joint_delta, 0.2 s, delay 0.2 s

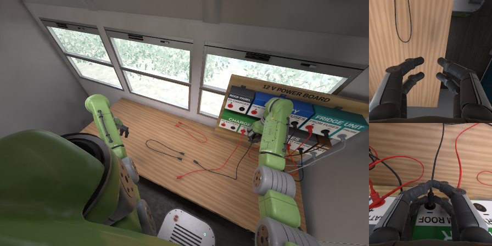R joints -2 29 33 51 123 144 31, 629 -171 213, 4 1 -100, -8 100 1, 0, tips 18 -1 146, 18 8 147, -18 10 145, -18 -11 145. L joints 53 -18 85 49 65 -154 13, 323 526 223, 0 0 -100, -100 -2 0, 26, tips 18 21 147, 18 -21 147, -18 -21 147, -18 21 147. Torso joints 746. Base. Camera 99 32 829, 59 26 -76, 40 -92 0

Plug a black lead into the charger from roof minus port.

R498531467497523463528500t500540465i500447447m500451456r500549458 L496506495497497502501499t500499500i500500500m500500500r500500500 B500500500
